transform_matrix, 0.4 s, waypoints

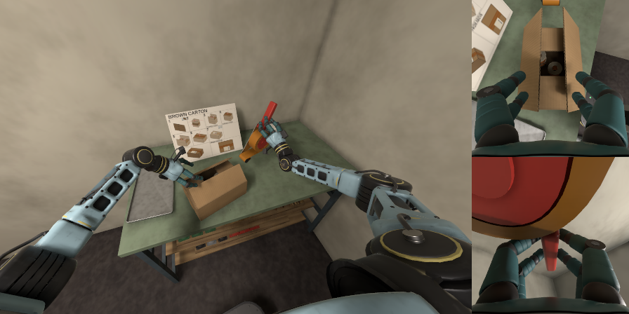R 674 -421 320, 93 2 37, -19 88 44, 15, tips 19 -16 130, 19 16 130, -19 16 131, -19 -15 131. L 599 -44 204, 13 -63 -77, -98 -20 0, 73, tips 19 45 131, 19 -44 131, -19 -45 131, -19 45 131. Base. Head -23 43. Camera 131 -35 708, 67 -29 -68, -40 -92 0
right matrix: 0.313 -0.189 0.931 0.674 0.481 0.877 0.017 -0.421 -0.819 0.442 0.365 0.320; gripper: 0.015; thumb: 0.019 -0.016 0.130; index: 0.019 0.016 0.130; middle: -0.019 0.016 0.131; ring: -0.019 -0.015 0.131
left matrix: 0.156 -0.979 0.132 0.599 -0.751 -0.205 -0.628 -0.044 0.642 -0.001 -0.767 0.204; gripper: 0.073; thumb: 0.019 0.045 0.131; index: 0.019 -0.044 0.131; middle: -0.019 -0.045 0.131; ring: -0.019 0.045 0.131
base: 0.000 0.000 0.000
head: -0.409 0.749

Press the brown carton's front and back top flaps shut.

right matrix: 0.313 -0.188 0.931 0.670 0.483 0.875 0.015 -0.404 -0.818 0.445 0.365 0.225; gripper: 0.000; thumb: 0.019 0.009 0.117; index: 0.018 -0.023 0.103; middle: -0.020 -0.024 0.102; ring: -0.020 0.024 0.103
left matrix: 0.156 -0.978 0.135 0.602 -0.750 -0.206 -0.628 -0.055 0.642 -0.003 -0.767 0.126; index: 0.019 -0.045 0.131
